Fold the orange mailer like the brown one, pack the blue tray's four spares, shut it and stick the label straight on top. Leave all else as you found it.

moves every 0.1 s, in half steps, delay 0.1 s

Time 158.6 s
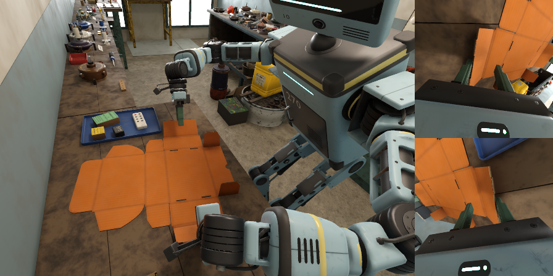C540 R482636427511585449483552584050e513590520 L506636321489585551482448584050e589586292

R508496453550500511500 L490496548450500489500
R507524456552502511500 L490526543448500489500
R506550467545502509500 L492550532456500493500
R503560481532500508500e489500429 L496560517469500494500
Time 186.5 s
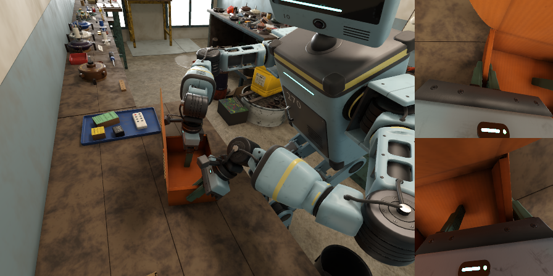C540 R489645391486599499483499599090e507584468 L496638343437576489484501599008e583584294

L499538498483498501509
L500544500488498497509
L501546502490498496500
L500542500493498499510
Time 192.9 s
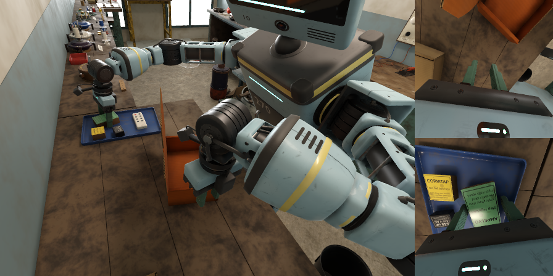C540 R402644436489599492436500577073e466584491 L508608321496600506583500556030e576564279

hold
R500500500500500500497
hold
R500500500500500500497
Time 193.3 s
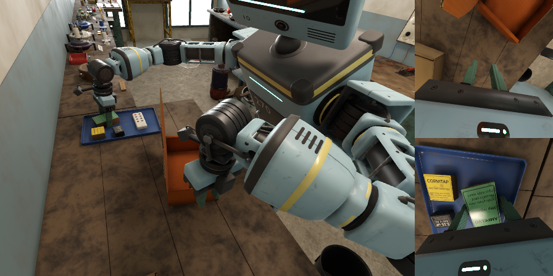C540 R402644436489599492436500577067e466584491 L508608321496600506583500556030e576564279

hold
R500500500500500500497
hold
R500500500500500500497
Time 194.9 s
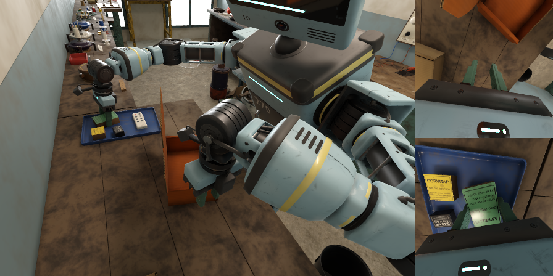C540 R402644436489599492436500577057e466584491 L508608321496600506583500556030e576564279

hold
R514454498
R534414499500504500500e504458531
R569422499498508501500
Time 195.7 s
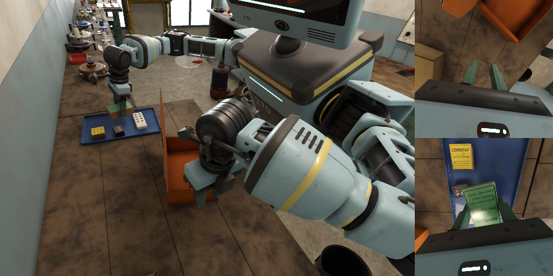C540 R426629435488599493443499582057e471578508 L508608321496600506583500556030e576564279

R641486495499516498500e520490542
R644484496499514498500e515492524
R642484497501514497500e508496514
R638484492502516499500e497494499
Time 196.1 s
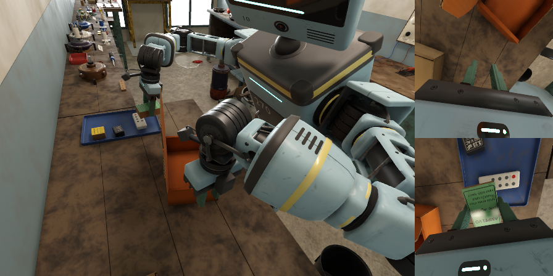C540 R456625434487599493452500588057e475576514 L508608321496600506583500556030e576564279

R635488486502516499500e486492478
R614486456499520498500e468490433
R583488419499524498500e451492384
R556492385499524498500e450494345
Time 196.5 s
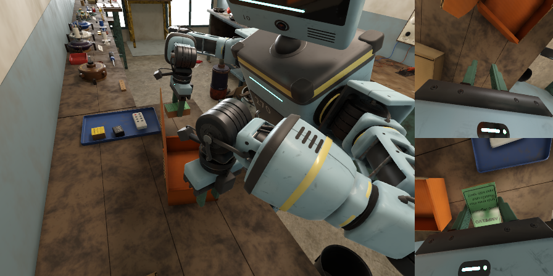C540 R480622430486599495463500593057e471575508 L508608321496600506583500556030e576564279

R535494368501520497500e462494338
R521496363500514500500e480494345
R512498363500510500500e497496354
R508500360e510494363
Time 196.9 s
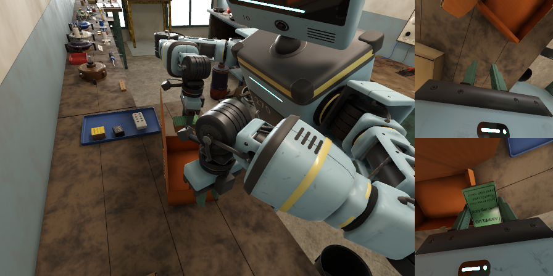C540 R489621400486599497478499598057e464573467 L508608321496600506583500556030e576564279

R506500359497504499500
R505498357498506501500
R505502361498506501500
R504524390
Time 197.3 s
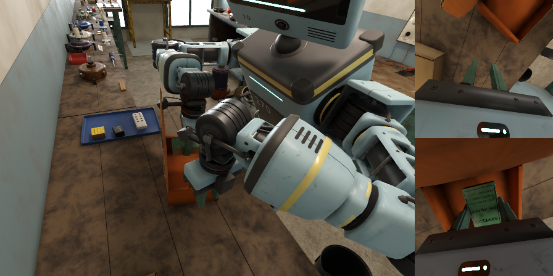C540 R491621370486599499482499598057e470573439 L508608321496600506583500556030e576564279

R502552432498502501500
R498578468e512538477
R495596489e505544496
R497582499
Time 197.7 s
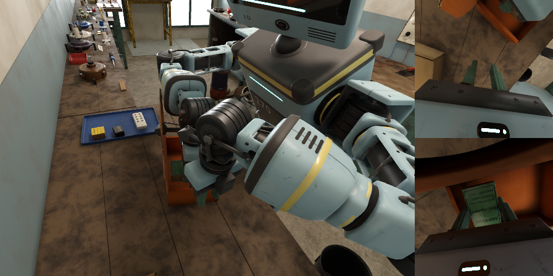C540 R492631357486599499484499599057e474577431 L508608321496600506583500556030e576564279

R498548501
R498524501
R498510501
R500504500
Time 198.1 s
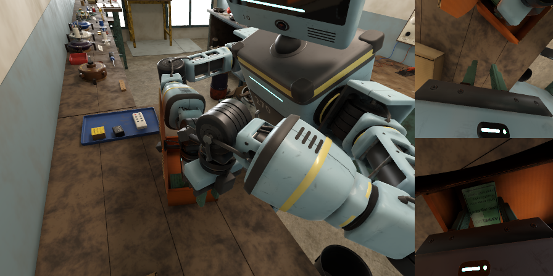C540 R491643357486599498484500599057e475584431 L508608321496600506583500556030e576564279

R500502500500500500510
R500500500
hold
hold
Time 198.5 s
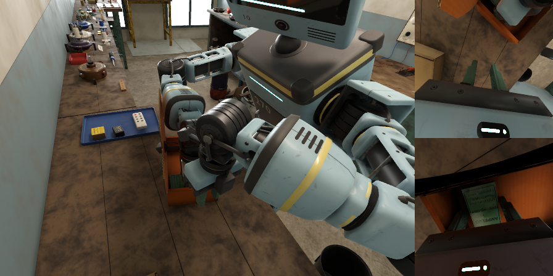C540 R491644357486599498484500599067e475584431 L508608321496600506583500556030e576564279

hold
hold
R500442500
R500388504500498500497
R499388529500490500500e482438529
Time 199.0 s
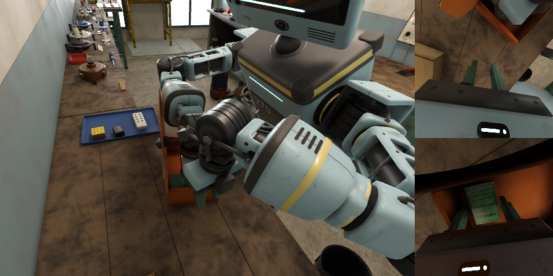C540 R491632357486599498483500599065e474578431 L508608321496600506583500556030e576564279

R498424562500478500497e471454555
R496460599500464500500e460480591
R497488627502456499500e457502620
R495500639502452499500e464506637
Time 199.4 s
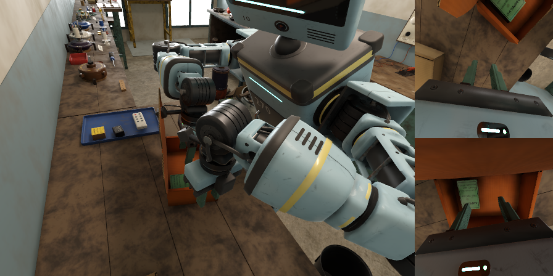C540 R491621376487599494461500592062e466573450 L508608321496600506583500556030e576564279

R495504639502450499500e476504645
R496506640502446499500e489506654
R493504638502444499500
R482504633502436499500
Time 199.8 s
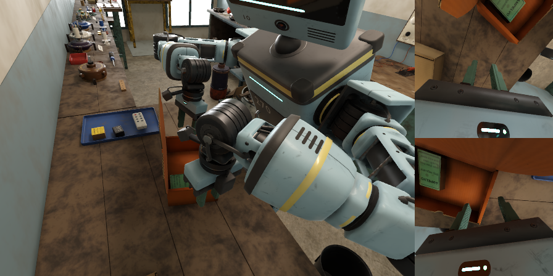C540 R489622405489599489429500570062e464574482 L508608321496600506583500556030e576564279

R472504625502428499500
R460506610501428497500
R449508595502432499500
R422514568502436499500
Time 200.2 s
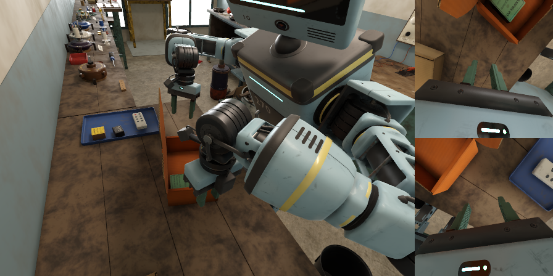C540 R481622429496599486403500526062e474576513 L508608321496600506583500556030e576564279

R392520541502440499500e526502546
R370522527500444500500
R364522523501444502500
R372522521501446502500
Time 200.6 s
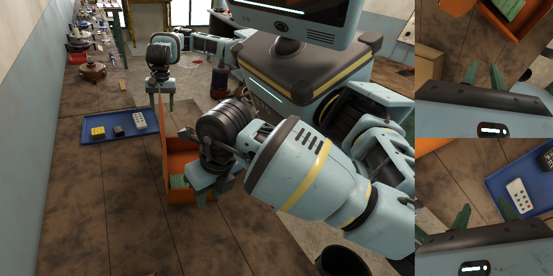C540 R455627437503599486401501483062e477578518 L508608321496600506583500556030e576564279

R382520519499452503500
R416514512499466503500
R457508505501482502500
R483502501501492502500
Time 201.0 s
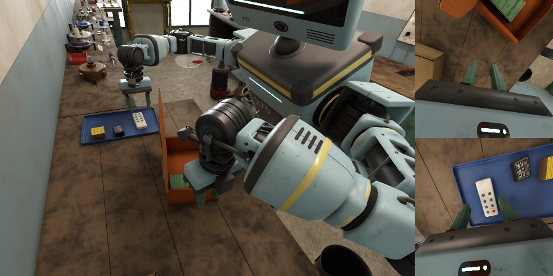C540 R438630440506599487408500460062e475579514 L508608321496600506583500556030e576564279

hold
hold
hold
hold
R499544503e503510503
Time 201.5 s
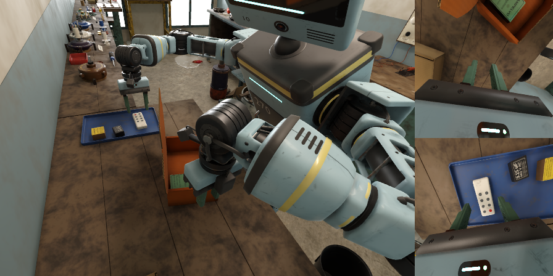C540 R436630440506599487409500458062e474580513 L508608321496600506583500556030e576564279

R498584505e503518501
R499574507e503520501
R499536503
R500510500
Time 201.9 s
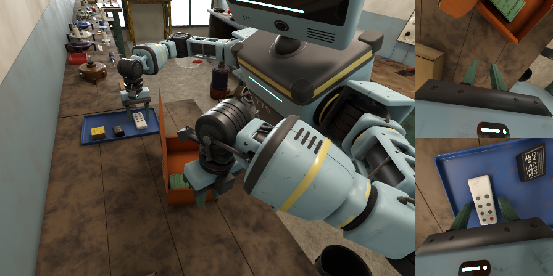C540 R436643441506599487409500458062e474583513 L508608321496600506583500556030e576564279

hold
R500500500
R498500501500502500497
hold
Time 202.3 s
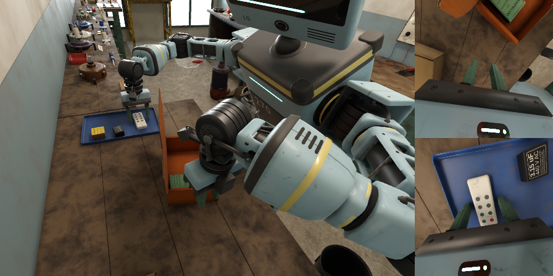C540 R436644441506599487409500458059e475583513 L508608321496600506583500556030e576564279

R500500500500500500497
hold
R500500500500500500497
hold
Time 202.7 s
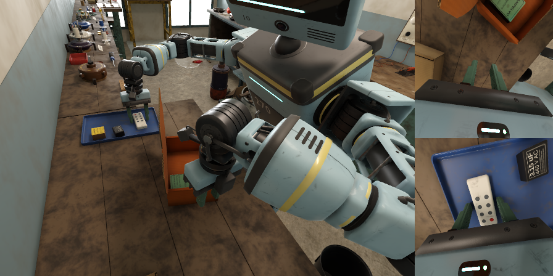C540 R436644441506599487409500458053e475583513 L508608321496600506583500556030e576564279

R500500500500500500497
hold
R500500500500500500497
hold
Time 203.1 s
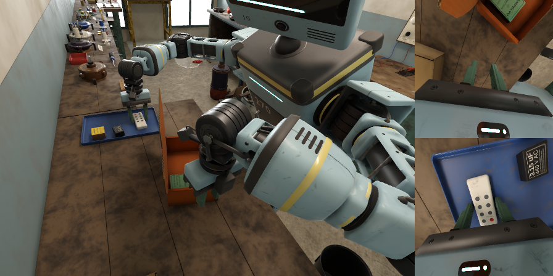C540 R436644441506599487409500458047e475583513 L508608321496600506583500556030e576564279

R500500500500500500497
hold
R500500500500500500497
hold
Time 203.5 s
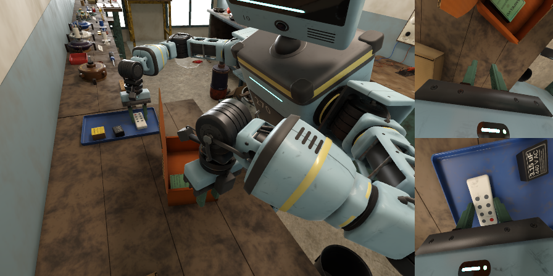C540 R436644441506599487409500458042e475583513 L508608321496600506583500556030e576564279

R500500500500500500497
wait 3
R512454497500506500500
R530412494500518500500
R562420487500538500500
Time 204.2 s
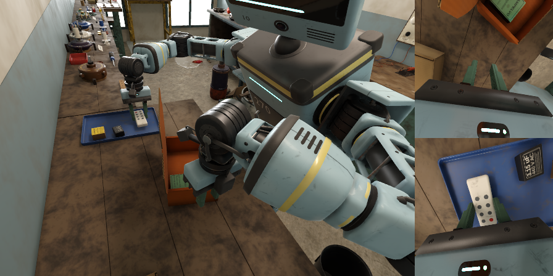C540 R439634440505599487407499464041e475580515 L508608321496600506583500556030e576564279

R593456483502558499500
R607474481502568499500
R611478479499570498500e509486511
R608480478499568498500e502486504
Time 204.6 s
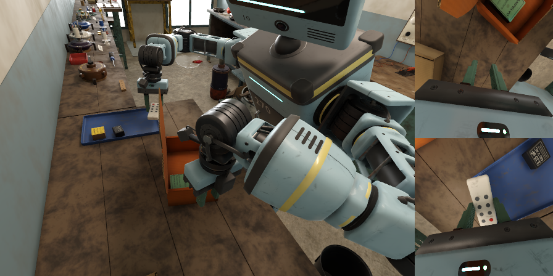C540 R460627436498599486400499509041e478578519 L508608321496600506583500556030e576564279

R604480480500566500500e492488492
R596484475500566500500
R579484460499570498500
R564488445499572498500
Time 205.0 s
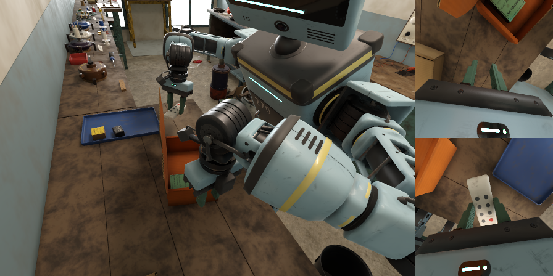C540 R478623432492599488414499550041e476576516 L508608321496600506583500556030e576564279

R545492431499572498500
R533494419499570498500e458488379
R524496403500560500500
R522496387500548500500
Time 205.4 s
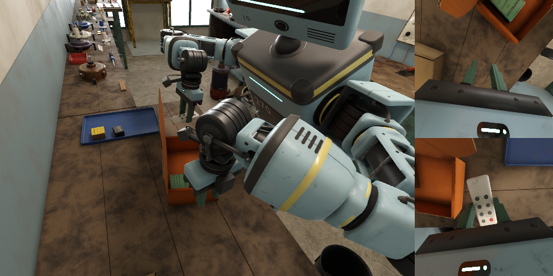C540 R488621413487599494454500589041e465574487 L508608321496600506583500556030e576564279

R519498375499536498500
R517498369500530500500
R515502370498526501500e515492366
R514512383498522501500
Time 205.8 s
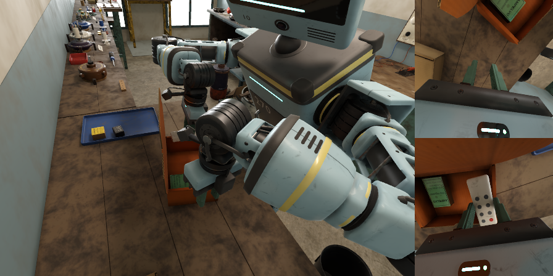C540 R492621386486599497477499597041e465573456 L508608321496600506583500556030e576564279

R509540423498514501500
R504568459498508501500
R499586487
R499586498
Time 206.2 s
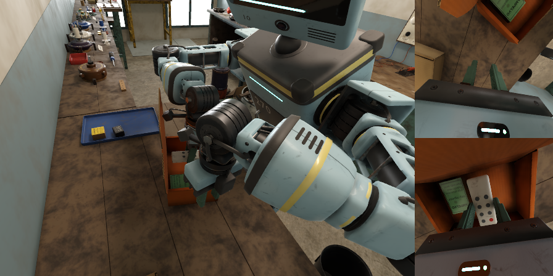C540 R494634375486599498484499599041e468580445 L508608321496600506583500556030e576564279

R500562500e502530504
R500534500e501512502
R500516500
R498508501
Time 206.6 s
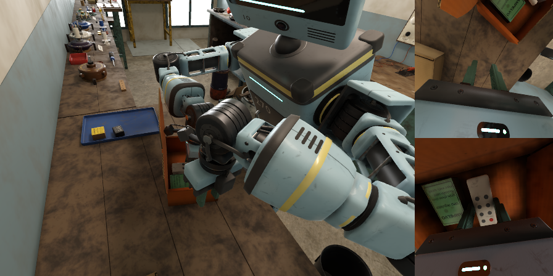C540 R494643375486599498484500599041e468584446 L508608321496600506583500556030e576564279

R498502501
R500500500499500498510
hold
hold
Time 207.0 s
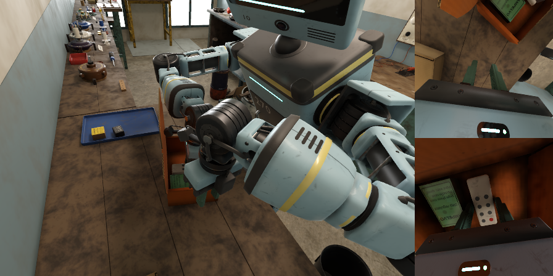C540 R493644375486599497484500599051e468585446 L508608321496600506583500556030e576564279

hold
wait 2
R500442500
R500388504500498500516
R498388531503484501500e487434527
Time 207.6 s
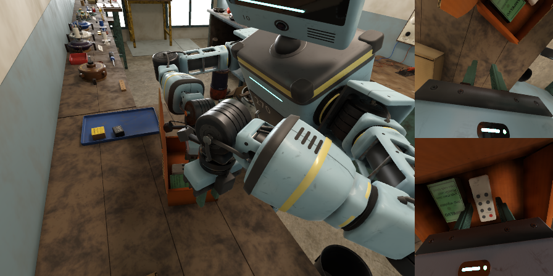C540 R493632375486599497483501599051e468579446 L508608321496600506583500556030e576564279

R494424563504466498500
R488460601506446498500
R486490625507432497500
R484504637507424497500
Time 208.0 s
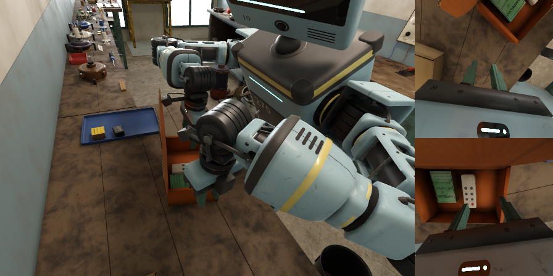C540 R491621394488599496449498586067e464574466 L508608321496600506583500556030e576564279

R482504631507422495500e505504652
R475504621507420495500e520498646
R467504607507422497500e529504631
R446506583507428497500e532508602
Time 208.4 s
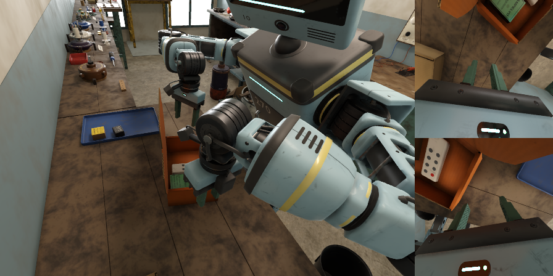C540 R487622417493600495414497550067e465574490 L508608321496600506583500556030e576564279

R425508553507438497500e525508570
R397510517506452498500e511504526
R374514490504464498500e497506493
R363514478502468499500e488504471
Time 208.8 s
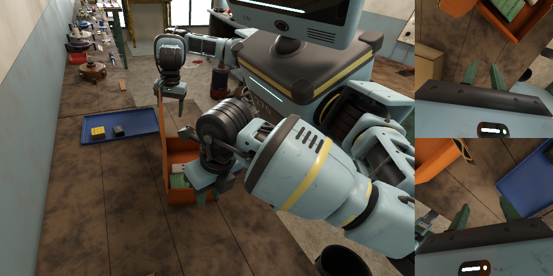C540 R468624427497600497401498511067e470576506 L508608321496600506583500556030e576564279

R360514477502468499500
R360512477503468501500
R364512475503468501500
R371512476503470501500e481496423
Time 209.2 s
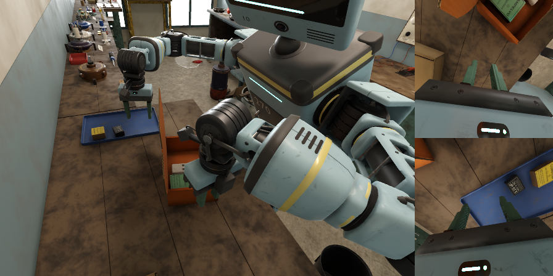C540 R435627421500600498401499485067e466577493 L508608321496600506583500556030e576564279

R382512478503474501500
R396508481501478502500
R415510484501480502500
R424506484501482502500
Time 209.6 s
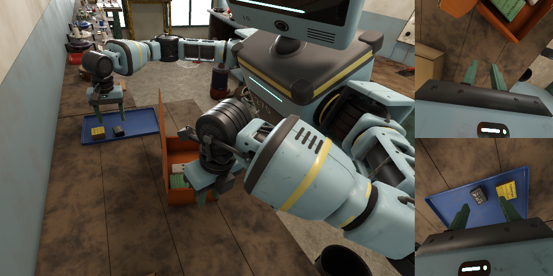C540 R413629418501600499405500468067e463577477 L508608321496600506583500556030e576564279

R433506485501484502500
R453504487501490502500
R473502492501494502500
hold
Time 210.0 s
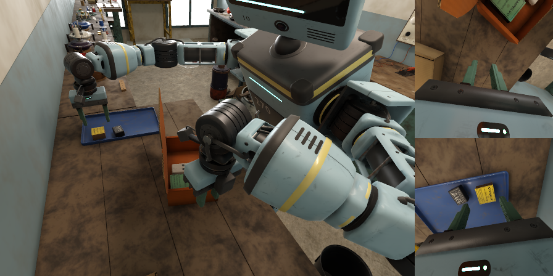C540 R403630416501600500408501460067e464577463 L508608321496600506583500556030e576564279

hold
R499500498
hold
R501510497
R501550493501500502500
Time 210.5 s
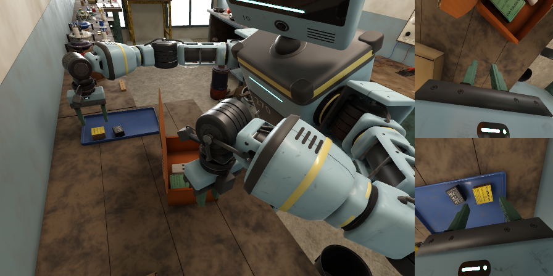C540 R402630416500600500408500460067e464577462 L508608321496600506583500556030e576564279

R502582488
R501568491
R498532496
R500508500
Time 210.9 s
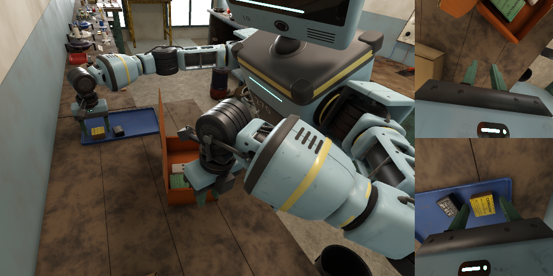C540 R402643414500600500408500460067e465583460 L508608321496600506583500556030e576564279

hold
hold
R500500500500500500497
R500500500
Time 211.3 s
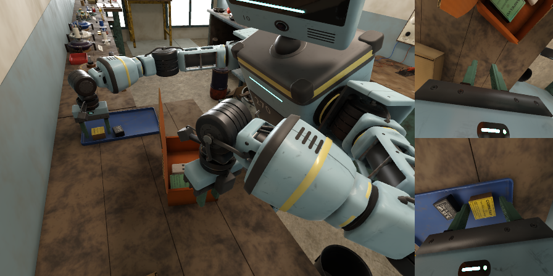C540 R403644414500600500408500460067e465583460 L508608321496600506583500556030e576564279

hold
R500500500500500500497
hold
R500500500500500500497
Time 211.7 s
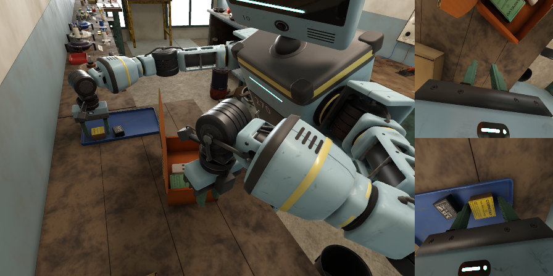C540 R403644414500600500408500460061e465583460 L508608321496600506583500556030e576564279

hold
R500500500500500500497
hold
R500500500500500500497
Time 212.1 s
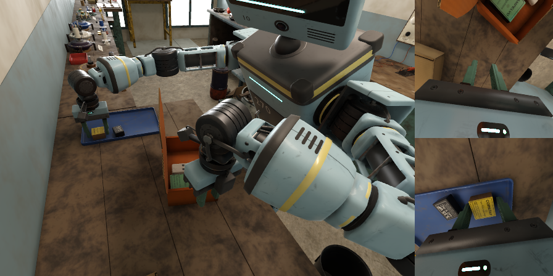C540 R403644414500600500408500460055e465583460 L508608321496600506583500556030e576564279

hold
R500500500500500500497
hold
R500500500500500500497
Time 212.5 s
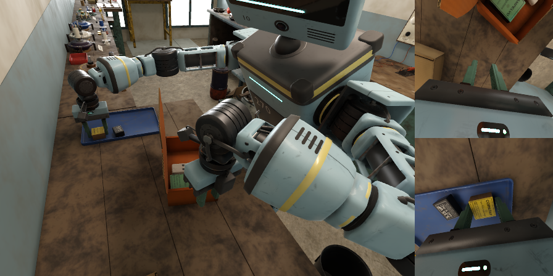C540 R403644414500600500408500460049e465583460 L508608321496600506583500556030e576564279

hold
R500500500500500500497
hold
R500500500500500500497
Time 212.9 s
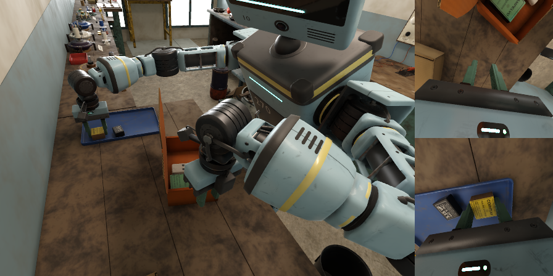C540 R403644414500600500408500460044e465583460 L508608321496600506583500556030e576564279

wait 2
R514456503e492472527
R532418504500502500500
R554426510500504500500
R575466512500504500500
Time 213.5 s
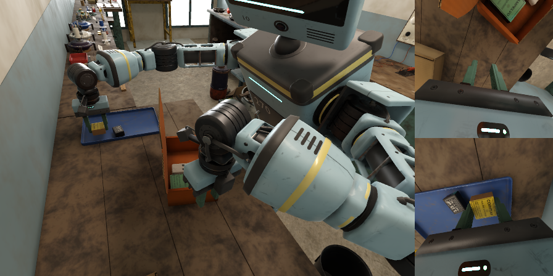C540 R407633415499600500408499461044e463578470 L508608321496600506583500556030e576564279

R582486515500504500500
R598488517499504498500
R614486519499506498500e511494578
R626486521501506497500e514492574
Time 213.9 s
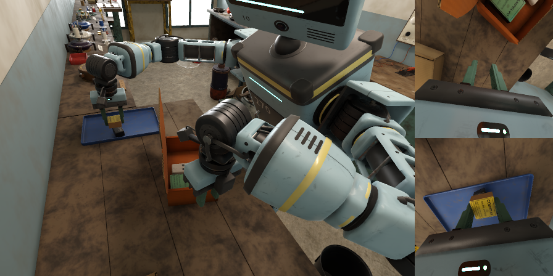C540 R426630418499600500407499464044e465577487 L508608321496600506583500556030e576564279

R633484522501506497500e515496561
R637486522502508499500e516498558
R637484522500508500500e514492544
R637488522501506497500e511496537
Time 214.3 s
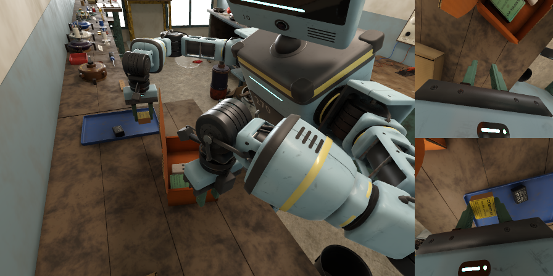C540 R454627422498600500405498469044e468576499 L508608321496600506583500556030e576564279

R635482521499506498500e509494520
R626486499501508497500e495494489
R610488462501510497500e481492439
R591490423501512497500e470492398
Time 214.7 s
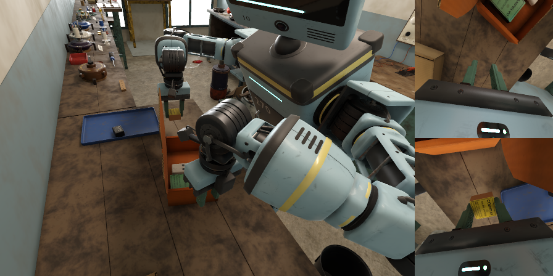C540 R479624425498600500404499473044e468575501 L508608321496600506583500556030e576564279

R572492394499512498500e474490366
R553496378500510500500
R535498372500508500500
R521520396499506498500
